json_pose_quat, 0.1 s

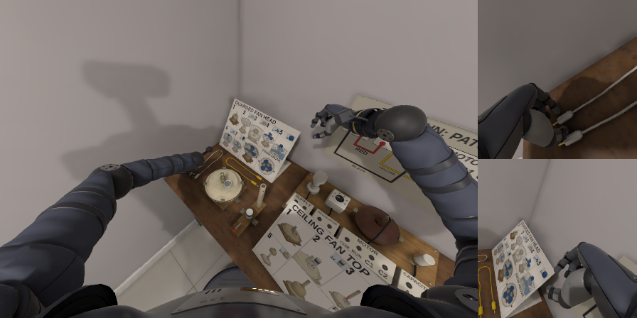R 539 -250 394, 30 26 -92, 95 0 31, 14, tips 15 26 124, 15 67 125, 6 44 74, -10 40 66, -22 39 59. L 630 265 15, -3 2 -100, -59 -81 0, 14, tips 15 -26 124, 15 -67 125, 7 -43 74, -10 -41 66, -22 -39 59. Base. Head 0 50. Camera 127 0 734, 64 0 -77, 0 -100 0
{"right": {"position": [0.539, -0.250, 0.394], "rotation": [0.019, 0.679, 0.706, 0.201], "gripper": 0.014, "thumb": [0.015, 0.026, 0.124], "index": [0.015, 0.067, 0.125], "middle": [0.006, 0.044, 0.074], "ring": [-0.010, 0.040, 0.066], "little": [-0.022, 0.039, 0.059]}, "left": {"position": [0.630, 0.265, 0.015], "rotation": [0.007, -0.951, 0.309, 0.019], "gripper": 0.014, "thumb": [0.015, -0.026, 0.124], "index": [0.015, -0.067, 0.125], "middle": [0.007, -0.043, 0.074], "ring": [-0.010, -0.041, 0.066], "little": [-0.022, -0.039, 0.059]}, "base": [0.000, 0.000, 0.000], "head": [0.001, 0.871]}

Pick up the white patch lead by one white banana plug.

{"right": {"index": [0.014, 0.067, 0.125], "middle": [0.006, 0.043, 0.074]}, "left": {"position": [0.629, 0.265, 0.014], "index": [0.015, -0.067, 0.126], "little": [-0.021, -0.039, 0.059]}, "head": [0.001, 0.870]}
